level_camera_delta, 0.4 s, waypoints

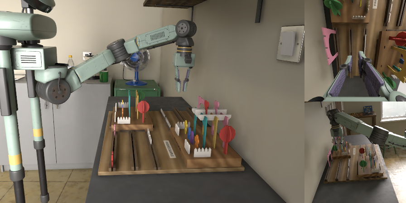R 135 205 1063, -1 100 0, -99 -1 -12, 16. Base. Camera 386, 1 25 97, 100 -3 0

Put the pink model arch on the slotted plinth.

R593520490500500498500 B500500500
